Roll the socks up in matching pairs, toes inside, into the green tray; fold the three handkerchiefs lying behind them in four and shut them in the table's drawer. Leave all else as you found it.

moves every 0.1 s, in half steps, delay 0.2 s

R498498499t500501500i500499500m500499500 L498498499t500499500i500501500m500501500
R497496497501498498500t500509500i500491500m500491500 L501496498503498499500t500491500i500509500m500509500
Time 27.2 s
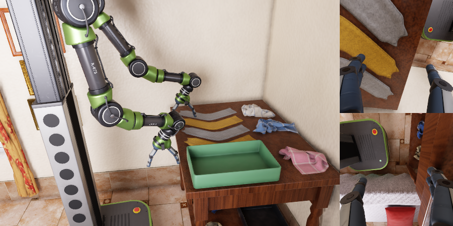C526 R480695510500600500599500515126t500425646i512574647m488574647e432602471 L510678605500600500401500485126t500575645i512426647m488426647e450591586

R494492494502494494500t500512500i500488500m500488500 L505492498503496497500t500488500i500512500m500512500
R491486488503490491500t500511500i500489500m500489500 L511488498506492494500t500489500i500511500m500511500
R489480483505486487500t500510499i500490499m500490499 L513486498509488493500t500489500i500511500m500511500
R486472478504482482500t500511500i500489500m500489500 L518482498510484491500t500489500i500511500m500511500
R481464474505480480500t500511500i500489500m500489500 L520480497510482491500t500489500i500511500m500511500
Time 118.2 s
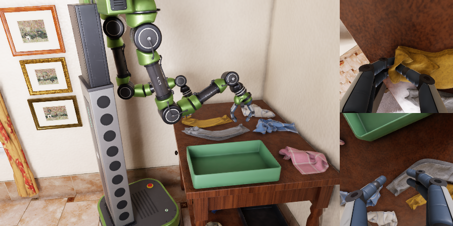C526 R586660551500600500402500520043t500469645i512530647m488530646e491635531 L516687623487599507586515451000t500504641i512493644m488494644e424637624

L496506503492500485500t500488493i500511495m500511494
L498502502495500491500t500504501i500497500m500497500
Lt500516504i500487502m500486502
Lt500519504i500485502m500485502
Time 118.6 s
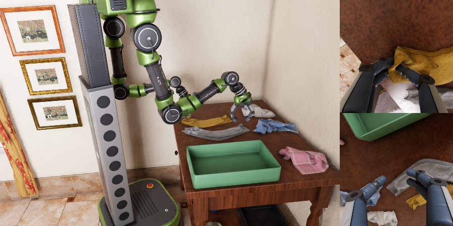C526 R586660551500600500402500520043t500469645i512530647m488530646e491635531 L515688624499600501587501451000t500504641i512493644m488494644e415637623

L498500500t500516504m500487502
Lt500507502i500495501m500494501
Lt500501500m500499500
Lt500499500
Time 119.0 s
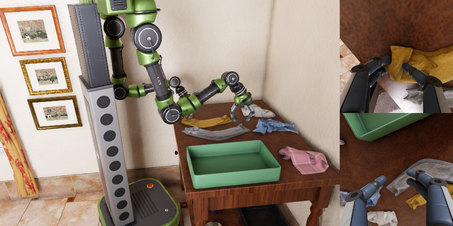C526 R586660551500600500402500520043t500469645i512530647m488530646e491635531 L515689623500600500587500450026t500522645i512479646m488479647e414637623

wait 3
L498500500500500498500t500501500i500499500m500499500
L494504499495500487500
L490508499489500476500t500502500
L488510501482500468500t500501500i500499500m500499500
L490510503478500463500t500499500i500501500m500501500
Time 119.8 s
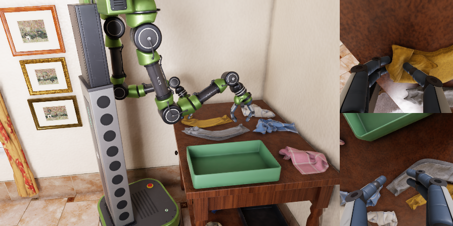C526 R586660551500600500402500520043t500469645i512530647m488530646e491635531 L515689623502600499587497450027t500523646i512478647m488478647e414637623

L494508503482498468500t500494498i500504499m500504499
L498504502485498474500t500487496i500509498m500509498
L502502498490498481500t500479491i500517494m500516494
L502500498492500483500t500473486i500522491m500522491
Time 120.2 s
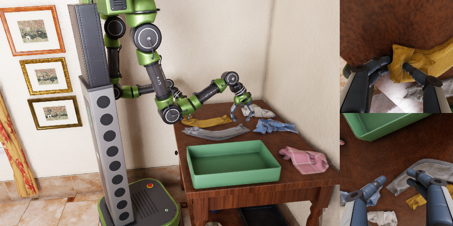C526 R585660551500600500402500520043t500469645i512530647m488530646e491635531 L514691623520597489585477452023t500520645i512480646m488480646e405636620

L504500497492500485500t500479489i500519492m500519492
L502500496490500483500
L502500496490500483500t500485492i500515494m500515494
L502500496488500480500t500484492m500516494
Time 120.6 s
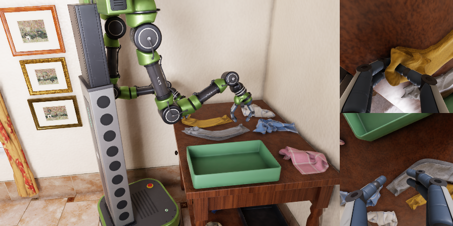C526 R586660551500600500402500520043t500469645i512530647m488530646e491635531 L515691623529594484582467453000t500505639i512492643m488491643e402635619

L502500498490500481500i500515493m500516493
L502500498490500481500t500483491i500516493m500517493
L502500498490500481500t500482490m500517492
L502500498490500483500i500517492
